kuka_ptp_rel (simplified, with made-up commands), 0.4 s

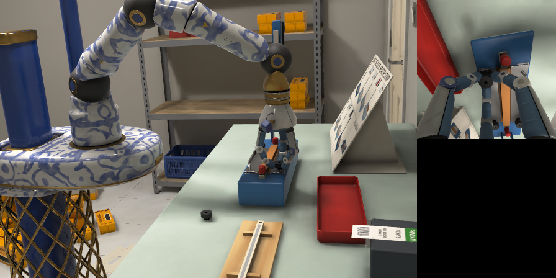R joints 33 50 39 83 -34 60 -128, 593 -83 960, -1 0 -100, -79 62 0, 20, tips 0 -19 146, 15 8 146, -15 9 145. Torso joints 594. Base. Camera 763 -1236 1367, -28 92 -28, 96 27 -7

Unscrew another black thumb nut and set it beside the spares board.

PTP_REL {A1 3.31, A2 2.22, A3 6.29, A4 -0.11, A5 -5.27, A6 2.58, A7 -29.65}
GRIP(5.2)
